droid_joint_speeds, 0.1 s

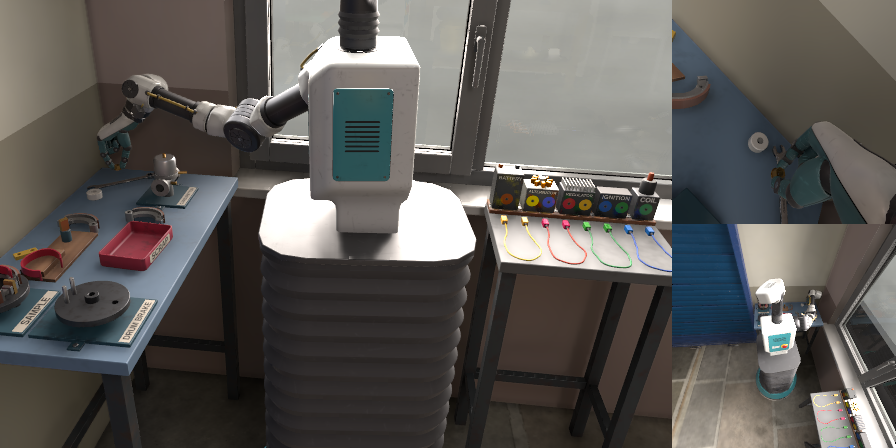R joints 44 33 58 41 -71 -26, 600 -497 79, 0 1 -100, 99 13 0, 2, tips 15 34 124, 16 58 125, 7 45 62, -10 43 56, -22 42 50. Torso joints 358. Base. Camera 52 1002 727, -2 -88 -47, -100 0 4

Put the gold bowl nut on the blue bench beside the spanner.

[-0.09, -0.16, -0.25, -0.30, 0.39, 0.27, 1.00, 0.000, 0.000, 0.000, 0.000, 0.000, 0.000, 0.000, 0.000, 0.000, 0.000, 0.000, 0.000, 0.000, 0.000, 0.000, 0.000, 0.000, 0.000, 0.00]
